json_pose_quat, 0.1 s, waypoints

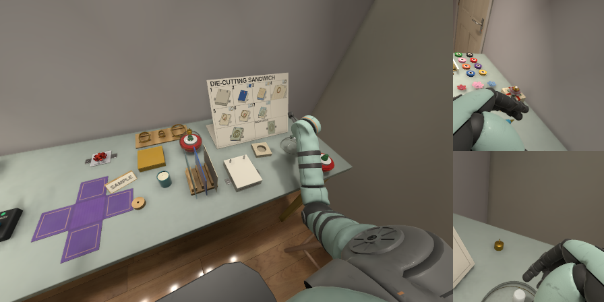R 501 -587 72, 52 -8 -85, -15 -99 0, 20, tips 13 17 104, 13 62 105, 6 36 62. L 374 287 452, 76 -47 -44, -43 -88 20, 81, tips 13 10 103, 18 -89 104, 3 -89 105. Base. Head -24 38. Camera 158 -36 528, 60 -32 -73, -41 -91 7
{"right": {"position": [0.501, -0.587, 0.072], "rotation": [0.021, 0.960, -0.073, 0.271], "gripper": 0.020, "thumb": [0.013, 0.017, 0.104], "index": [0.013, 0.062, 0.105], "middle": [0.006, 0.036, 0.062]}, "left": {"position": [0.374, 0.287, 0.452], "rotation": [0.202, 0.837, -0.138, 0.490], "gripper": 0.081, "thumb": [0.013, 0.010, 0.103], "index": [0.018, -0.089, 0.104], "middle": [0.003, -0.089, 0.105]}, "base": [0.000, 0.000, 0.000], "head": [-0.427, 0.669]}

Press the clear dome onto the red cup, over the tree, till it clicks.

{"right": {"position": [0.501, -0.588, 0.061], "rotation": [0.020, 0.960, -0.068, 0.272], "gripper": 0.019, "thumb": [0.014, 0.017, 0.104], "middle": [0.005, 0.037, 0.062]}, "left": {"rotation": [0.201, 0.837, -0.138, 0.490]}, "base": [0.000, 0.000, 0.001]}
